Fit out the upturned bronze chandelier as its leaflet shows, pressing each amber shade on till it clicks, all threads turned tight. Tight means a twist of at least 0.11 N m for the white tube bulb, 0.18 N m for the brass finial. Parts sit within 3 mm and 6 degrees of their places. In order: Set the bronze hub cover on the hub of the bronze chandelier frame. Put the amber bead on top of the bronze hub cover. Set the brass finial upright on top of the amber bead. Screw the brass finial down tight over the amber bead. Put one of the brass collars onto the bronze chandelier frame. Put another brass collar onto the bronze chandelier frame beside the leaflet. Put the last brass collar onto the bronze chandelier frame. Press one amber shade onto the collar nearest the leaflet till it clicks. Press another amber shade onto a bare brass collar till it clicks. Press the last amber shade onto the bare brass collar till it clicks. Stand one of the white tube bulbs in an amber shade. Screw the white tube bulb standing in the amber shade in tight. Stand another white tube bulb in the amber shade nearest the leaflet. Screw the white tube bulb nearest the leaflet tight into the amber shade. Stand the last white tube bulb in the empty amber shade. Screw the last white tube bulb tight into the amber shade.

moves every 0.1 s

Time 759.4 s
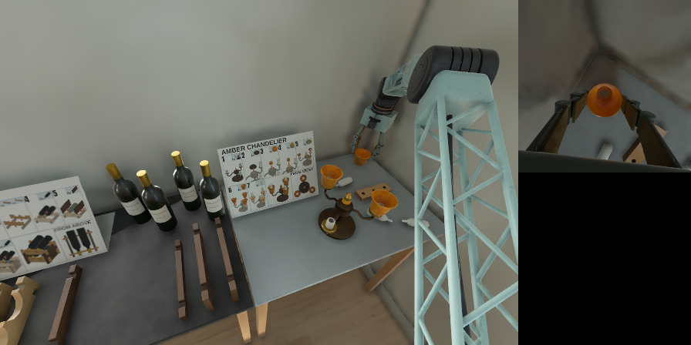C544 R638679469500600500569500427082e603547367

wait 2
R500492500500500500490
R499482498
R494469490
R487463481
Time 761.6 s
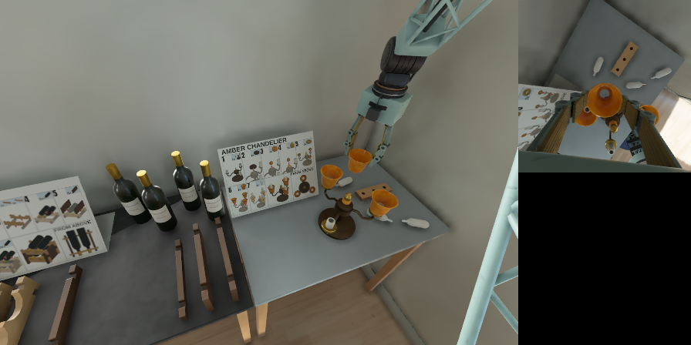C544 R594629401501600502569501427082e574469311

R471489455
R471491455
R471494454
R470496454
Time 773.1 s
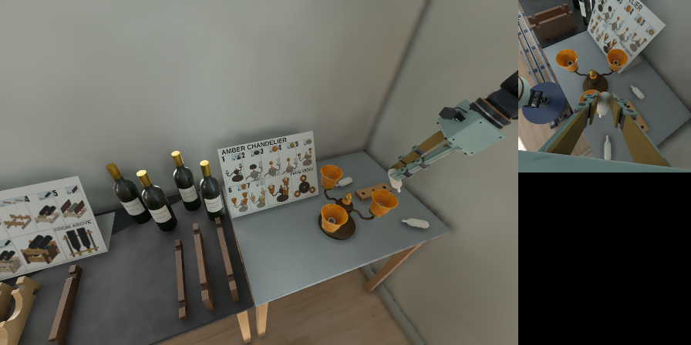C544 R616622374452587514533503594031e604467295

R498486472511492531500
R499496479510492531500
R499503485508493530500
R500507493506494523500
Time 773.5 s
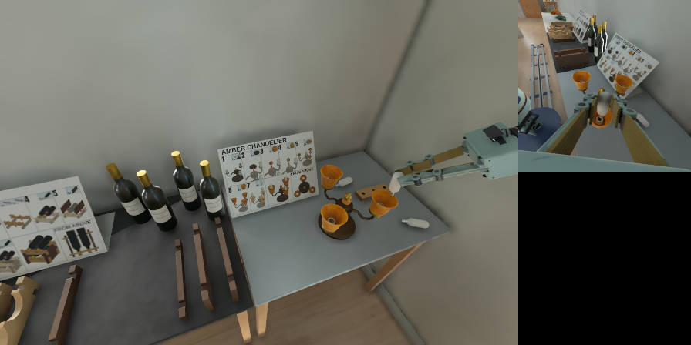C544 R615621366422559518523500597031e625478296

R500508497504496516500
R499505499502498508500
hold
hold
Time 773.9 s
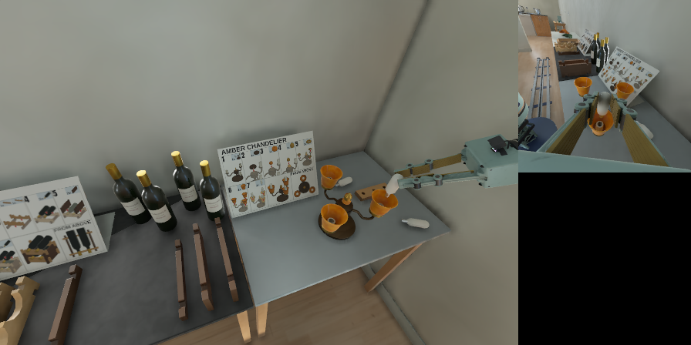C544 R615623366415550518520500598031e635487301

R499506499
R499513500
R499519501
R500522500
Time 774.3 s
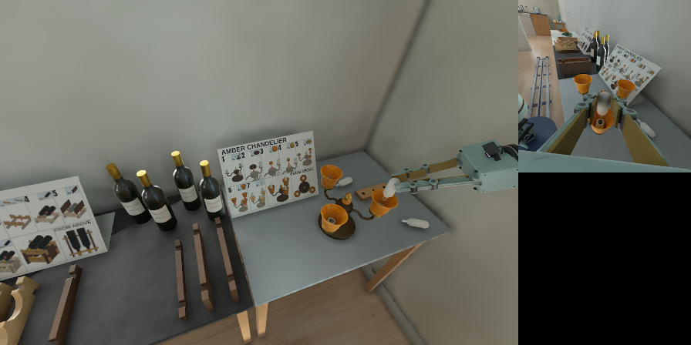C544 R615628366415550518520500598031e637489303

R500521500
R500517500
R500512500
R500508500
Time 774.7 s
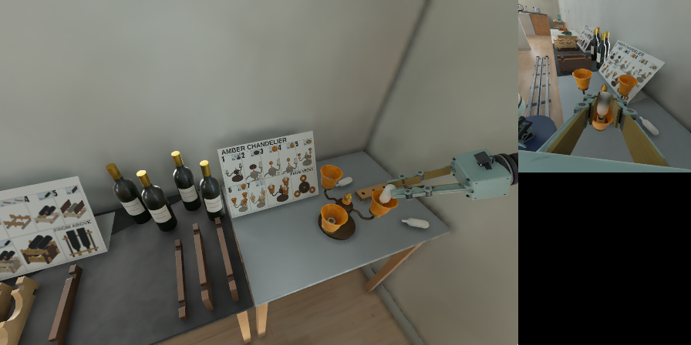C544 R615635365415550518520500598031e640494306

R501506500
R500506500
R500506500
R500505500
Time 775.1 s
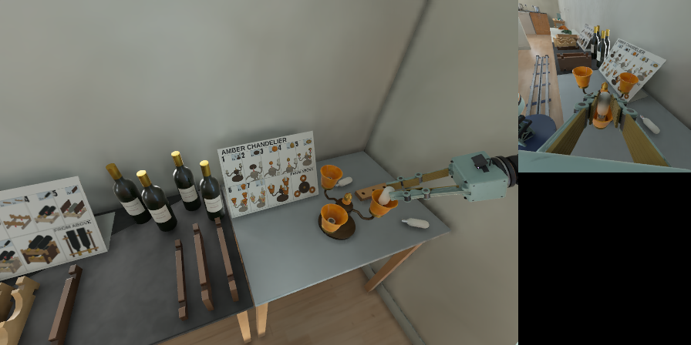C544 R615638366415550518520500598031e641495307

R500503500
hold
hold
R500502500500500500512
hold
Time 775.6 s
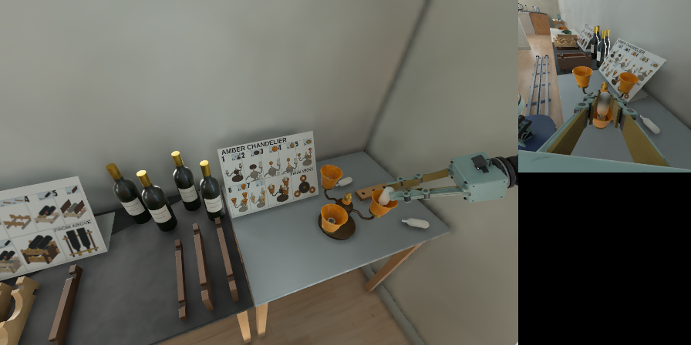C544 R615638366415550518520500598032e641496307

hold
hold
R500498501500496496500
R499497502499489490500
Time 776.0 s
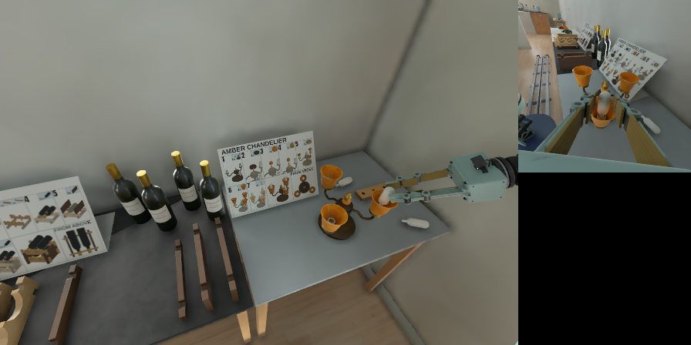C544 R615638366416551516519499598043e640495307

R497496504498481482500
R496497504499475476500
R495498504502470472500
R495499504505469470500
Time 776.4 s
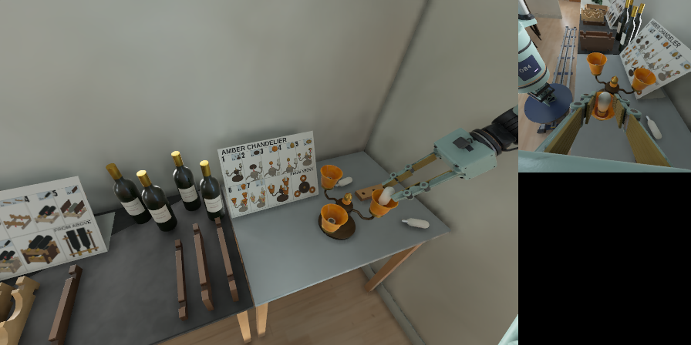C544 R614637367433574491485498599043e622486312

R494500502508469470500
R494501500511468471500
R495503499515468472500
R495505499518469474500
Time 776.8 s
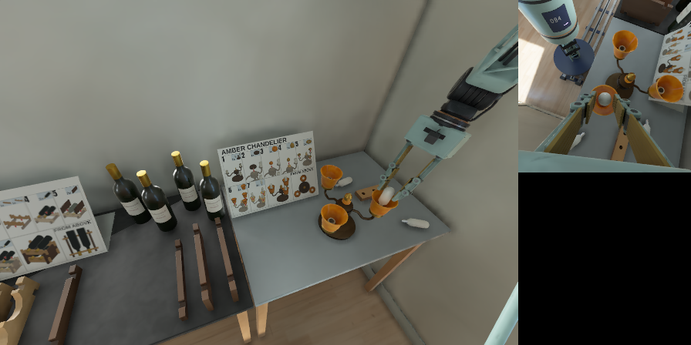C544 R612638367474595484443499582043e597472308

R496504497517473479500
R497503498514479485500
R498502499509487491500
R499500499505494496500
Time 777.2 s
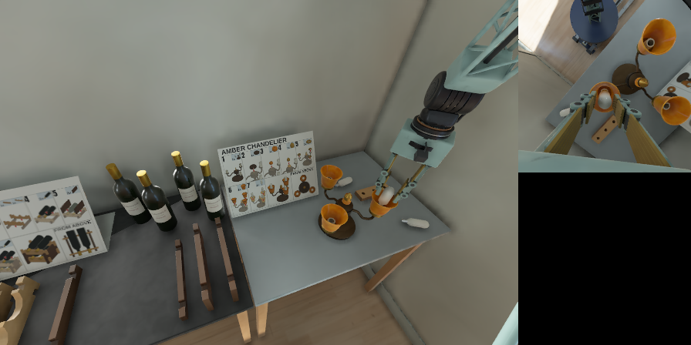C544 R610640367499600499420499560043e584463299

hold
hold
hold
R500500500499501500485
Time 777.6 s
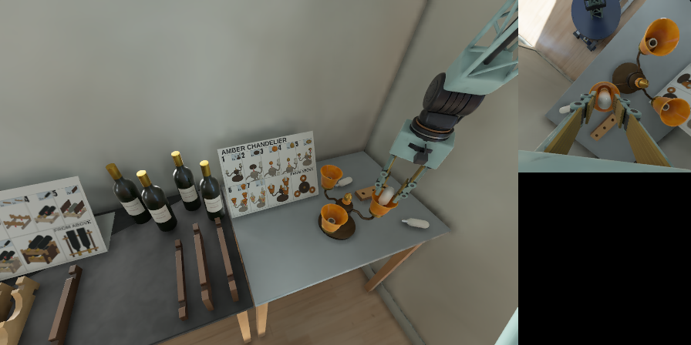C544 R610640366500600501419499559043e583463297

hold
R500500501500500500500
hold
R500500500500500500495
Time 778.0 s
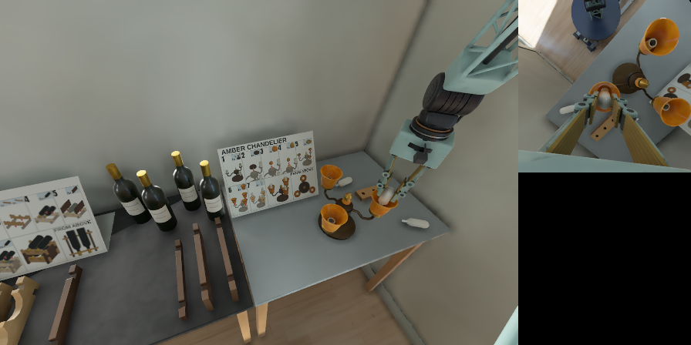C544 R610640366500600500420500560031e583463298

hold
R500500500500509500500
R500500500500525500500
R500500500500537500500
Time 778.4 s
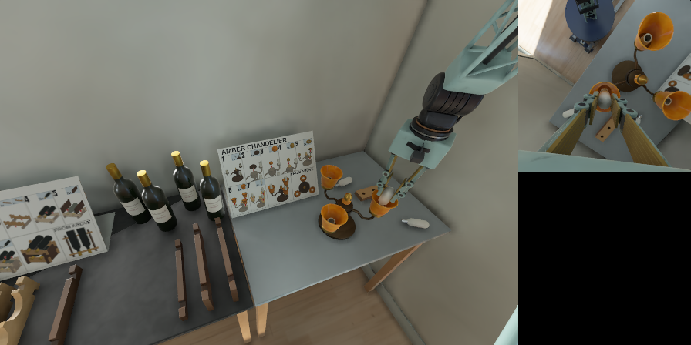C544 R610640366500600500431500572031e583463298

R500500500500541500500
R500500500500542500500
R500500500500542500500
R500500500500542500500
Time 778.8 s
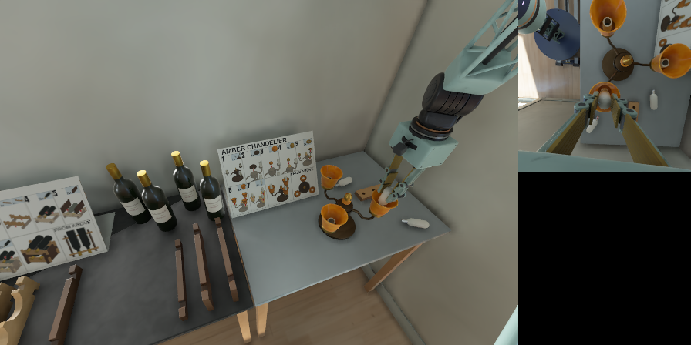C544 R610640366500600500485500599031e583463298

R500500500500542500500
R500500500500541500500
R501500500500541500500
R501500499500542500500
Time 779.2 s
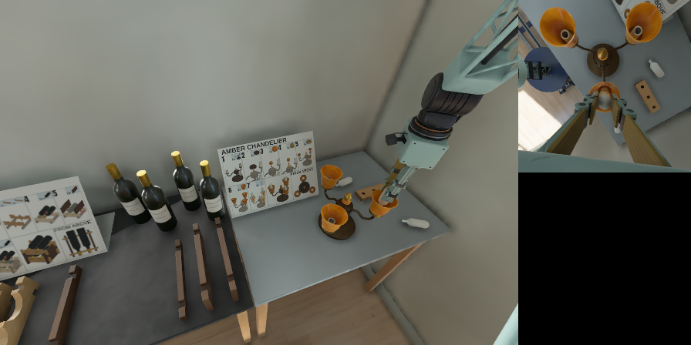C544 R610640366500600500544500590031e583463298

R500500499500542500500
R500500499500541500500
R500500499500541500500
R500500499500542500500
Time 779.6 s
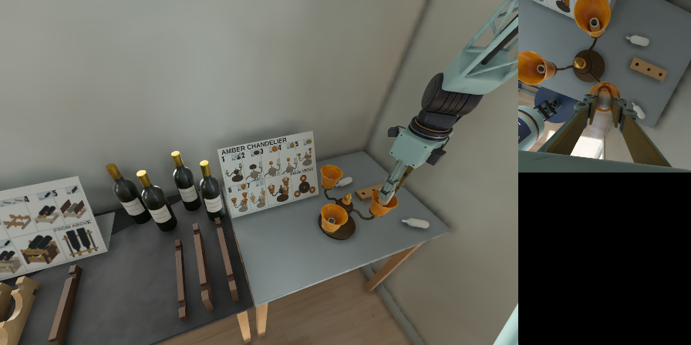C544 R610640367500600500588500548031e583463298

R500500499500542500500
R500500499500542500500
R500500499500541500500
R500501499499541500500
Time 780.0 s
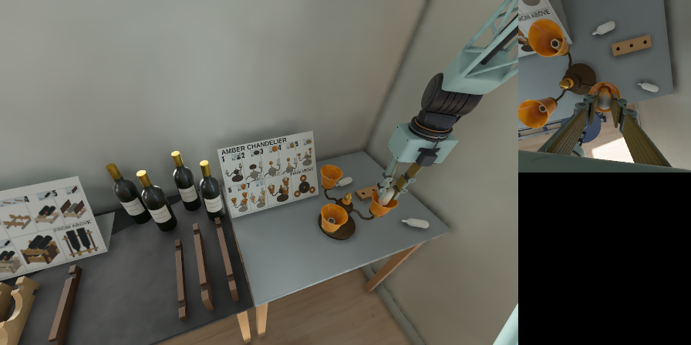C544 R610640367501600500599500488031e583463298

R500501499500542500500
R499501499500542500500
R499501499500541500500
R499501499499541501500
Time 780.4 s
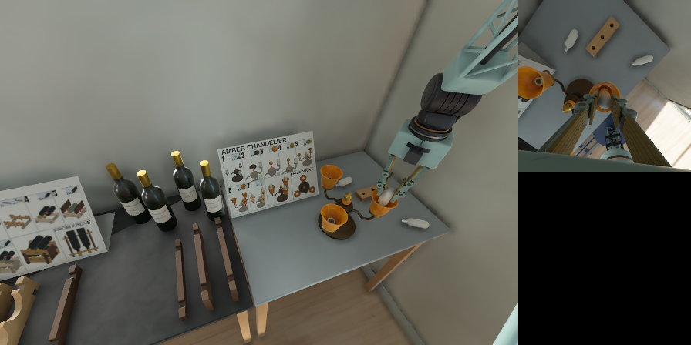C544 R610640367501600500574499433031e583463298

R499501499500542501500
R499501499500542501500
R499501499500541500500
R499501499500541501500
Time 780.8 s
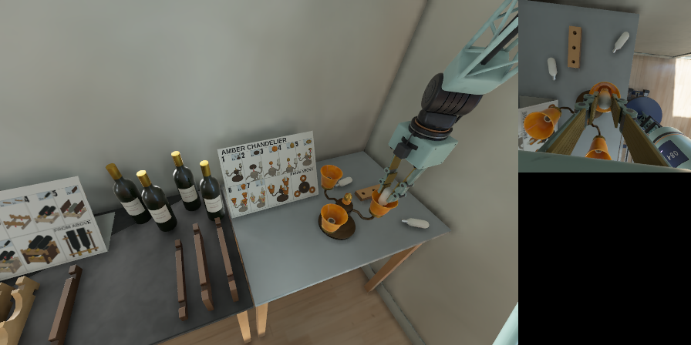C544 R610640366500600500521500402031e583463298

R499501500500542501500
R499501500500542501500
R499501500500542500500
R499501500500541500500
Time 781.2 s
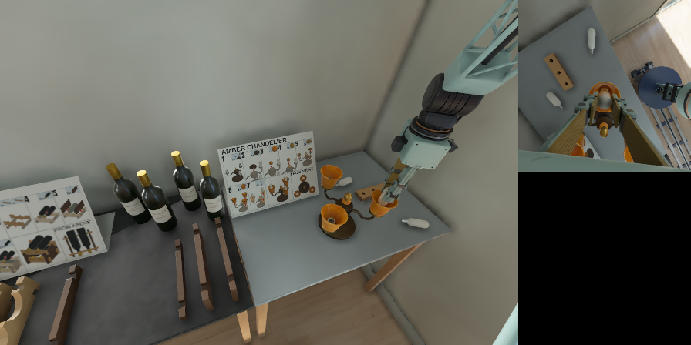C544 R610640366500600500461500408031e584463298

R499501500500541500500
R499501500500541500500
R499501500500542500500
R499501500500542500500
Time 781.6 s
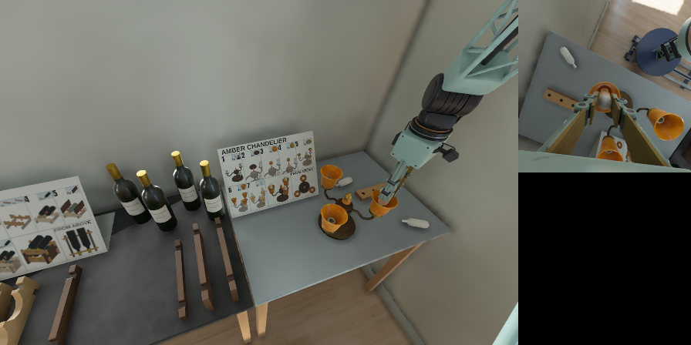C544 R610640366500600500415500447031e584463298

R499501500501542500500
R499501501500541500500
R499501501500538500500
R500501501500524500500
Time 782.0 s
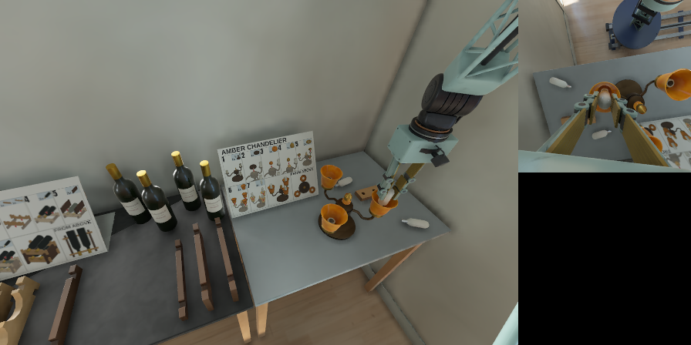C544 R610640366500600499400500504031e583463298

R500501501501509500500
hold
hold
R500501501500500500510
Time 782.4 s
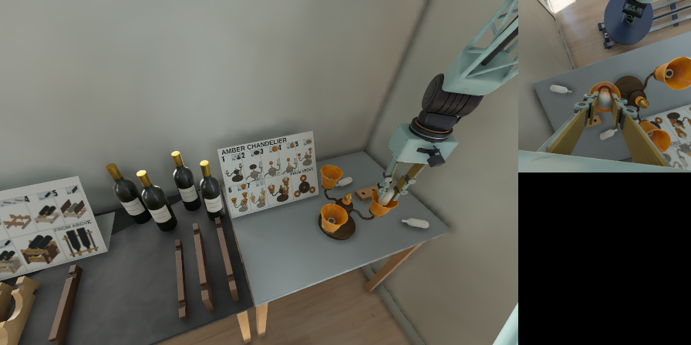C544 R610640366500600500401500513031e584463298

hold
hold
hold
R500499500501491500500
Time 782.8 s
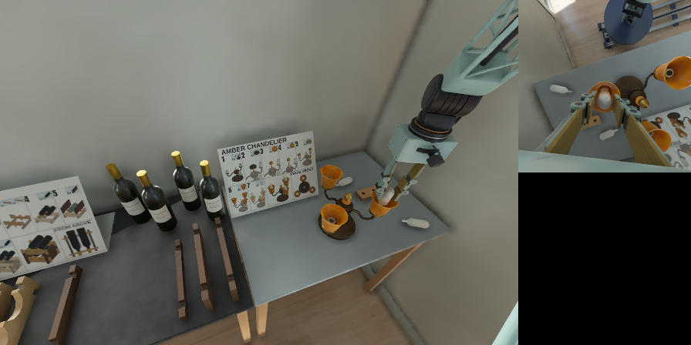C544 R610641366500600500401500513041e584463299

R500500500500475500500
R500500499500463500500
R500500500500459500500
R500499500500459500500
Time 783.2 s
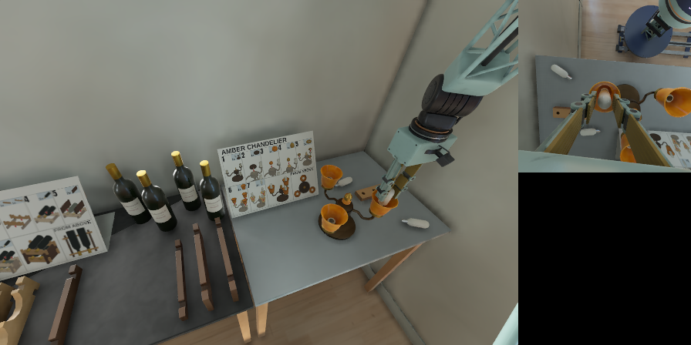C544 R610641366500600500406500467041e584463298

R500500500500459500500
R500501500500459500500
R500500500500459500500
R500500500500459500500
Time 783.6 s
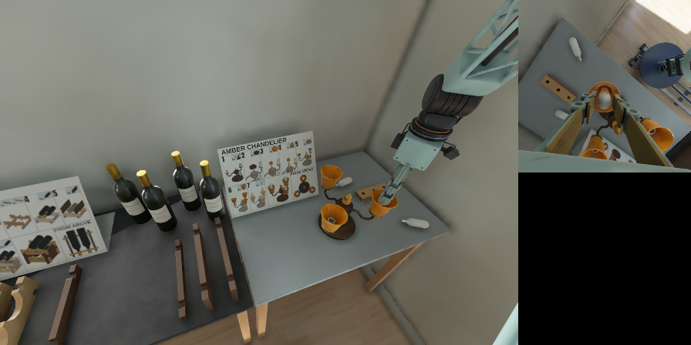C544 R610641366500600500441500419041e584463298

R500500500500458500500
R500500500500458500500
R500500500500458500500
R500500500500457500500
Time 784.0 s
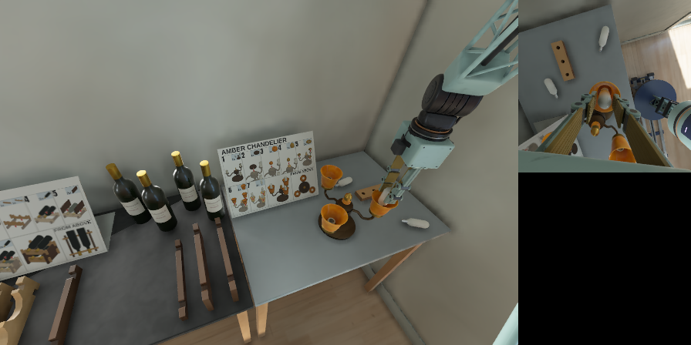C544 R610641366500600500500500400041e584463298

R500500500500457500500
R500500500500458500500
R500500500500458500500
R501500500500458500500
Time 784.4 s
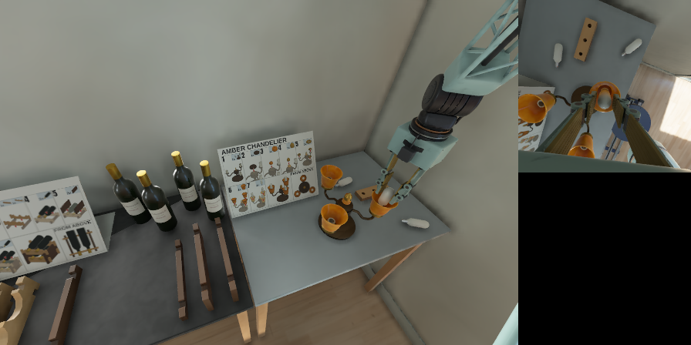C544 R610641366500600500559500419041e584463298

R501500500500458500500
R500500500500458500500
R500500500500458499500
R500500500500459499500
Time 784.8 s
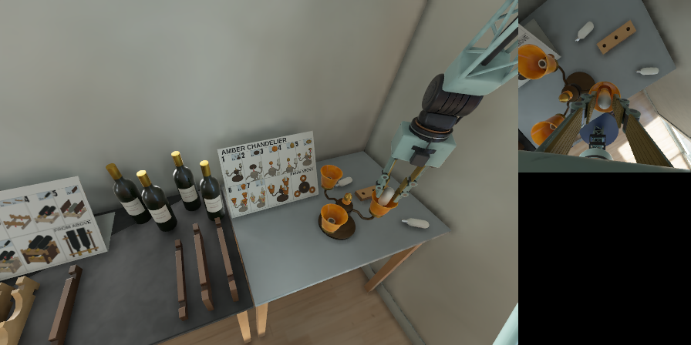C544 R610641366500600500595500469041e584463298

R500500500500460500500
R500500500500460500500
R500500500500459500500
R500500500500459500500
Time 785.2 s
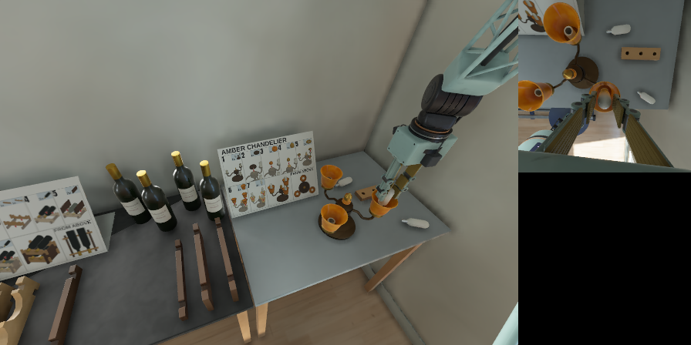C544 R610641366500600500596500528041e584463298

R500500500500459500500
R500500500500459500500
R500500500500459500500
R500500500500460500500
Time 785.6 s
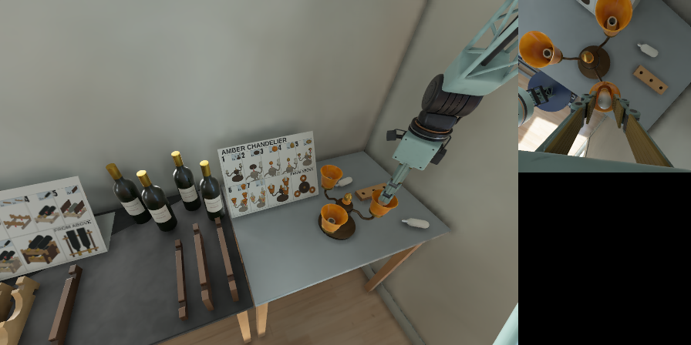C544 R610641366500600500563500578041e584463298

R500500500500460500500
R500500500500460500500
R500500500500471500500
R500500500500487500500
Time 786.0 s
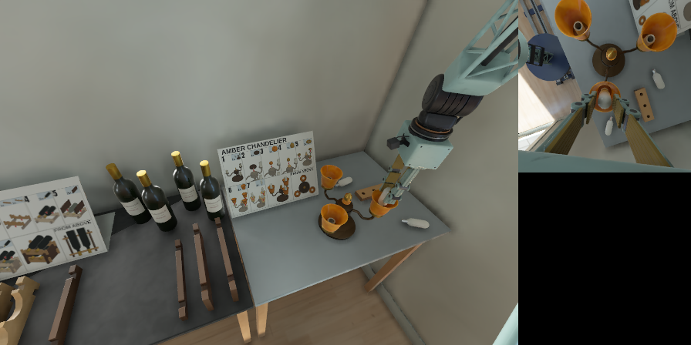C544 R610641366500600500514500599041e584463298

hold
R500500500500501500487
hold
hold
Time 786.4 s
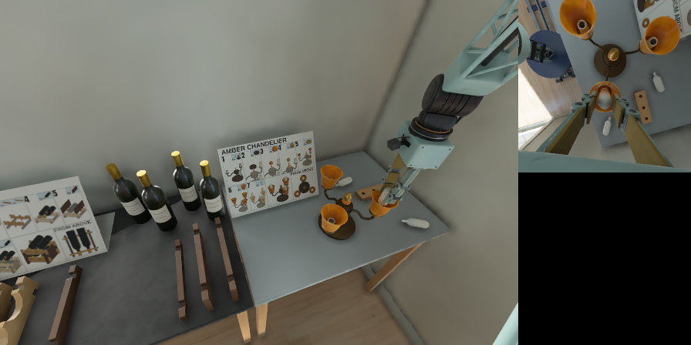C544 R610641366500600500512500599034e584463298

hold
hold
R500500500500512500500
R500500500500528500495
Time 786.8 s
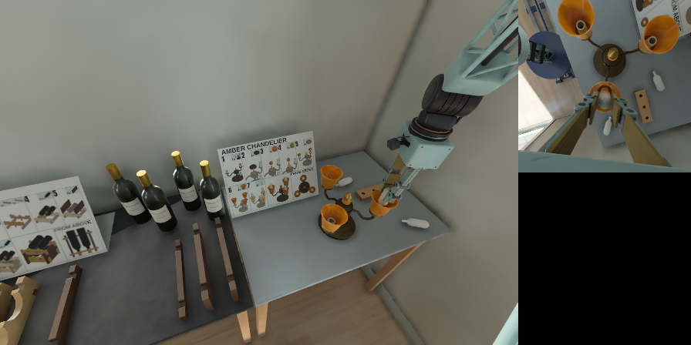C544 R610641366500600500518500598031e584463298

R500500500500538500500
R500500500500541500500
R500500500500541500500
R500500500500541500500
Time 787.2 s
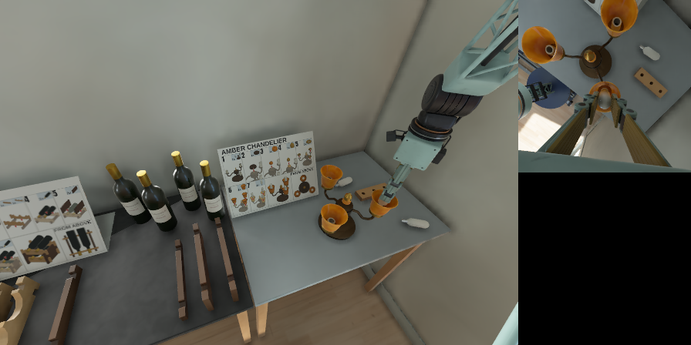C544 R610641366500600500569500572031e584463298

R501500500500541500500
R501500500500540500500
R500500500500540500500
R500500500500541500500
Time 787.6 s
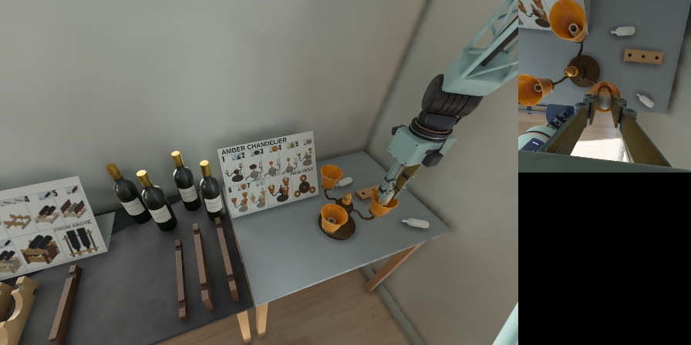C544 R610641366500600500598500520031e584463299

R501500500500541500500
R501500500500542500500
R500500500500542500500
R500500500500542500500
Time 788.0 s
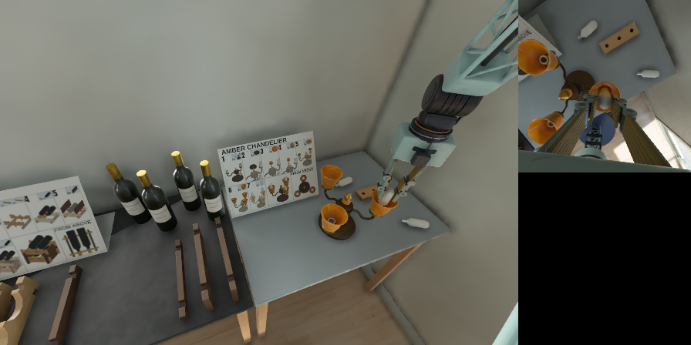C544 R610641366500600500591500460031e584463299

R501500500500542500500
R501500500500543500500
R501500500500543500500
R501500500500542500500
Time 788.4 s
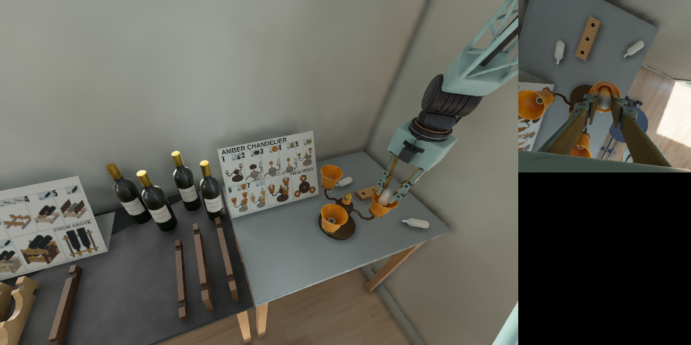C544 R610641366500600500550500413031e584463299

R501500500500542500500
R501500500500542500500
R501500500500542500500
R501500500500543500500
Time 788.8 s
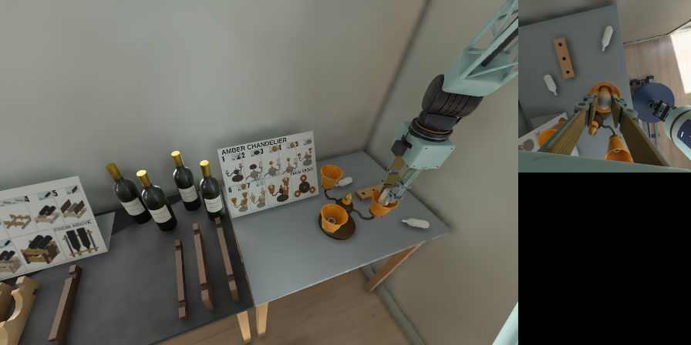C544 R610641366500600500490500400031e584463299

R501500500500543500500
R501500500500542500500
R501500500500542500500
R501500500500542500500
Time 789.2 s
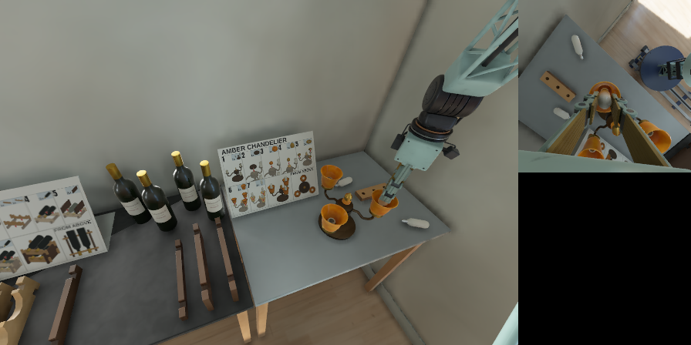C544 R610641366499600500434500425031e584463299

R501500500500542500500
R501500500500541500500
R501500500500540500500
R501500500500540500500
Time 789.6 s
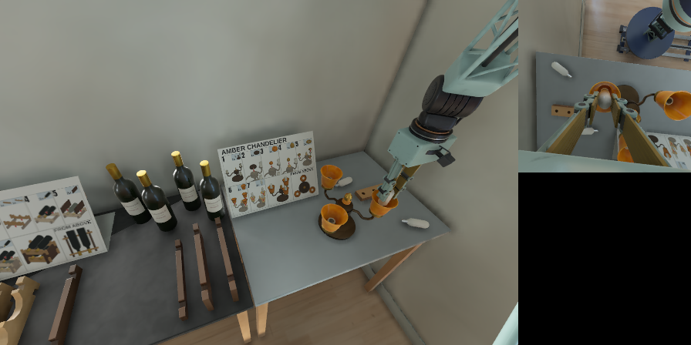C544 R610641366500600500403500477031e584463299

R500500500500537500500
R500500500500523500500
hold
hold
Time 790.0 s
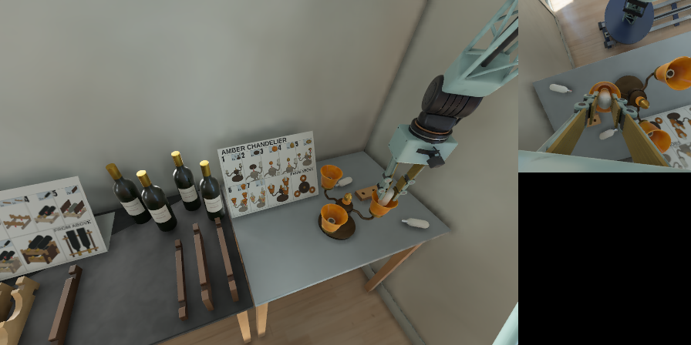C544 R610641366500600501401500512031e584463299

R501500500500500500510
hold
hold
hold
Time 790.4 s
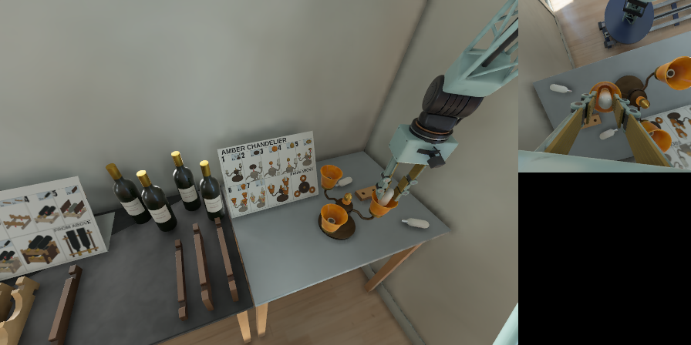C544 R611641366500600501401500512041e584463299

hold
R499500500500489500500
R499500500500473500500
R500500500500462500500
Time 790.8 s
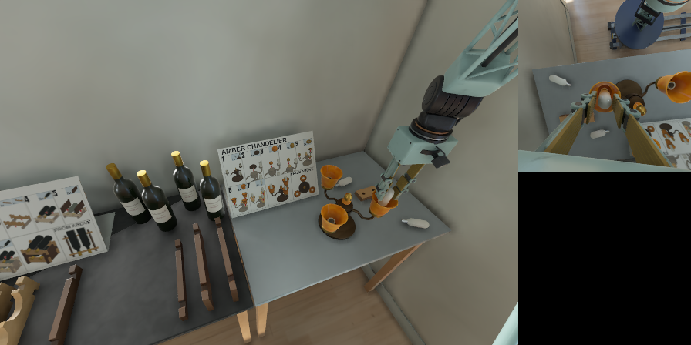C544 R610641366500600501401500487041e584463299

R501500500500459500500
R500500500500459500500
R500500500500459500500
R500500500500459500500
